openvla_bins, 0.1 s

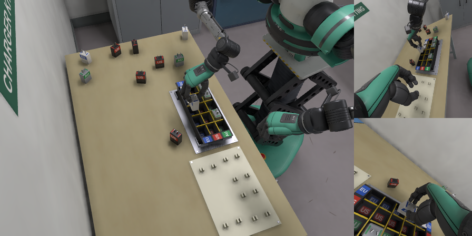R 63 -76 1083, -3 60 80, -96 21 -19, 22, tips 15 28 124, 24 65 125, 7 65 125, -10 42 56, -22 41 51. L 283 54 888, -4 58 82, 88 40 -24, 13, tips 15 -33 124, 24 -61 126, 6 -61 125, -10 -41 66, -22 -39 60. Base. Camera 1751, 0 -59 -80

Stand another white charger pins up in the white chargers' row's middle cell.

128 131 132 129 126 126 19 128 128 128 128 128 128 128 128 128 128 128 128 128 128 128 128 128 128 128 128 128 36 128 128 128 128 128 128 128 128 128 128 128 128 128 128 128 128 128 128
